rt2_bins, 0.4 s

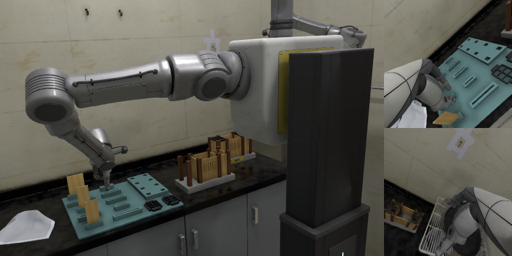R 634 -479 532, 0 0 -100, 99 -14 0, 104, tips 9 -10 133, 25 112 135, 7 113 135, -11 113 131. L 515 431 155, 0 0 -100, -99 17 0, 5, tips 16 -35 134, 17 -66 135, 7 -47 80, -11 -43 71. Base. Camera -608 692 647, 84 -48 -25, -51 -86 -5

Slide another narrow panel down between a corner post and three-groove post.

0 128 128 128 128 128 128 0 128 128 128 128 128 128 128 128 128 128 128 128 119 176 125 129 130 158 241 128 128 128 128 128 128 128 128 128 128 128 128 128 128 128
